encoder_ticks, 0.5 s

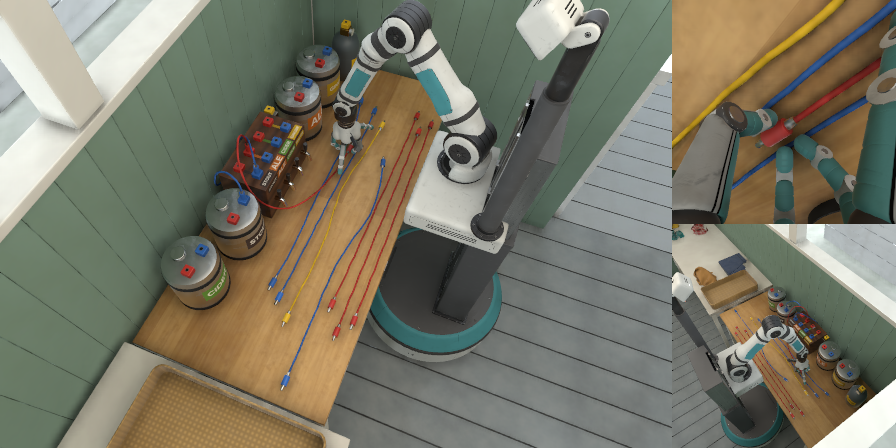R joints 14 37 122 -17 21 11, 471 -128 17, -1 -11 -99, 99 -16 1, 26, tips 0 -24 147, 113 -37 129, 11 15 145, -12 17 146, -113 -36 129. Torso joints 667. Base. Camera 66 958 1395, 20 -47 -86, -92 -38 0
2206,2473,3431,1856,2288,2177,26,0,-24,147,113,-37,129,11,15,145,-12,17,146,-113,-36,129,667,0,0,2048

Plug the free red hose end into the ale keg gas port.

2207,2480,3426,1854,2287,2178,16,0,-18,147,113,-36,129,8,12,147,-8,11,147,-113,-37,129,666,0,0,2048
